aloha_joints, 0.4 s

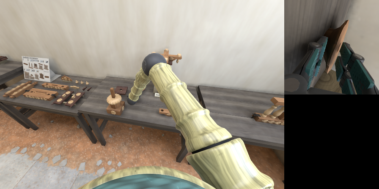R joints 103 -6 12 79 40 59 66, 999 -138 20, 87 -38 -30, 28 -12 95, 28. Torso joints 653. Base. Head -11 41. Camera 133 -16 737, 74 -14 -66, -19 -98 0
[1.794, -0.105, 0.208, 1.375, 0.700, 1.023, 1.146, 0.25, 0.653, 0.000, 0.000, 0.000, -0.186, 0.722]

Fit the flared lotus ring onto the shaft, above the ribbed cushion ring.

[1.792, -0.106, 0.209, 1.372, 0.701, 1.022, 1.145, 0.00, 0.653, 0.000, 0.000, 0.000, -0.187, 0.721]
